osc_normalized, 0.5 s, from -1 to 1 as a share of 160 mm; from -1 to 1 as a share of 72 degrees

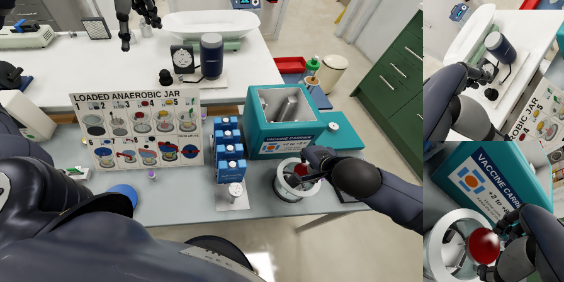R 461 -138 143, 12 -21 -97, 89 47 0, 33, tips 15 14 124, 15 78 125, 7 45 64, -10 43 56, -22 41 51. L 447 357 454, 0 0 -100, -100 0 0, 96, tips 15 12 123, 21 -106 124, 4 -106 125, -13 -107 122, -28 -104 102. Base. Camera 116 30 653, 52 24 -82, 42 -91 0

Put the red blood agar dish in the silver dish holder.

[0.001, 0.004, -0.264, -0.002, 0.006, -0.001, 0.63, 0.000, 0.000, 0.000, 0.000, 0.000, 0.000, 0.000, 0.000, 0.000, 0.000, 0.000, 0.000, 0.000, 0.000, 0.000, 0.000, 0.000, 0.000, 0.000, 0.000, 0.000, -1.00, 0.000, 0.000, 0.000, 0.000, 0.000, 0.000, 0.000, 0.000, 0.000, 0.000, 0.000, 0.000, 0.000, 0.000, 0.000, 0.000, 0.000, 0.000]
